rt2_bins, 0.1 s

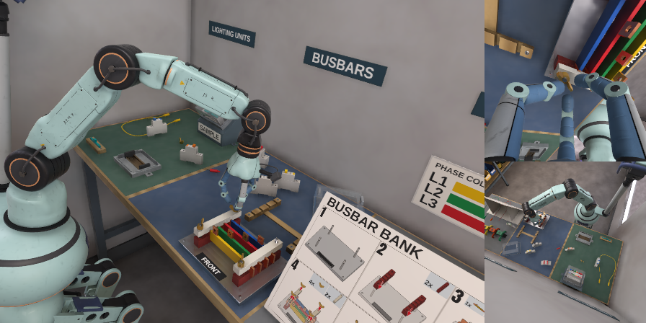R 349 -394 102, -14 2 -99, -99 8 14, 19, tips 0 -10 141, 20 11 147, -15 13 146. Base. Camera -170 -923 654, 61 62 -50, 74 -66 9

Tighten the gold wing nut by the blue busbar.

0 133 142 133 125 122 142 217 128 122 131 128 128 128 125 127 129 128 128 128
